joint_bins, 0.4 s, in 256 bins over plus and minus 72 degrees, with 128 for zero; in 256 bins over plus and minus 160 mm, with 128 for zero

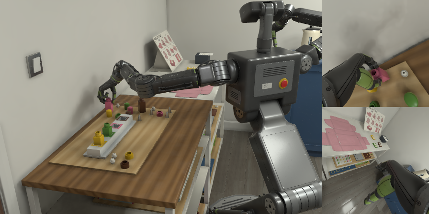R joints -1 114 33 122 -77 74 -136, 384 -306 313, 0 0 -100, 100 0 0, 96, tips 15 -12 123, 21 106 124, 4 106 125, -13 107 122, -28 104 102. L joints 60 70 -52 71 46 -76 62, 510 626 74, 0 0 -100, -48 -88 0, 31, tips 15 -22 125, 24 -68 126, 7 -69 126, -10 -40 66, -21 -39 60. Torso joints 343. Base. Camera -1220 925 707, 88 -31 -36, -34 -94 -3

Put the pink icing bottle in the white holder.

128 128 128 128 128 128 128 255 128 128 128 128 128 128 128 128 128 128 128 128 128 128 128 128 128 128 128 128 128 128 37 130 116 124 127 131 126 127 132 125 128 128 125 129 128 126 128 128 128 128
